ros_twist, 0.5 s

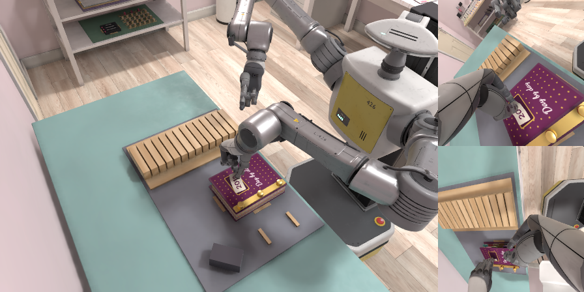R 506 -141 157, 62 76 -18, -11 -13 -98, 0, tips 17 39 134, 17 63 135, 7 47 80, -11 43 71. L 624 43 81, 13 23 -96, -4 97 22, 0, tips 17 -43 133, 18 -56 134, 7 -48 69, -11 -46 61. Base. Camera 935 540 853, -30 -59 -75, -89 45 1

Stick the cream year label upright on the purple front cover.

right_twist: {linear: {x: 0.000, y: 0.000, z: 0.000}, angular: {x: 0.00, y: 0.00, z: 0.00}}
right_gripper: {position: 0.000}
right_thumb: {thumb_x: 0.000, thumb_y: 0.000, thumb_z: 0.000}
right_index: {index_x: 0.000, index_y: 0.000, index_z: 0.000}
right_middle: {middle_x: 0.000, middle_y: 0.000, middle_z: 0.000}
right_ring: {ring_x: 0.000, ring_y: 0.000, ring_z: 0.000}
left_twist: {linear: {x: 0.001, y: 0.003, z: 0.006}, angular: {x: 0.00, y: 0.01, z: 0.15}}
left_gripper: {position: 0.000}
left_thumb: {thumb_x: 0.001, thumb_y: 0.007, thumb_z: 0.002}
left_index: {index_x: 0.000, index_y: -0.009, index_z: 0.002}
left_middle: {middle_x: 0.000, middle_y: 0.002, middle_z: 0.020}
left_ring: {ring_x: 0.000, ring_y: 0.007, ring_z: 0.020}
cmd_vel: {linear: {x: 0.000, y: 0.000}, angular: {z: 0.000}}
